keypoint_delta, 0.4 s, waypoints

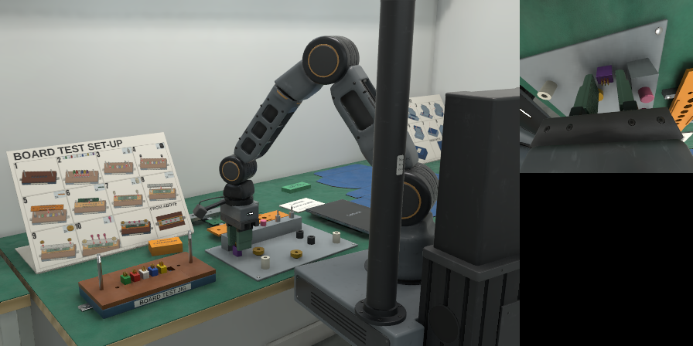R -52 484 1207, 0 100 0, -57 0 82, 29. Base. Camera 1322, 0 25 97, 100 1 0

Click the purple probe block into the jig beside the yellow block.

R500507500 B500500500
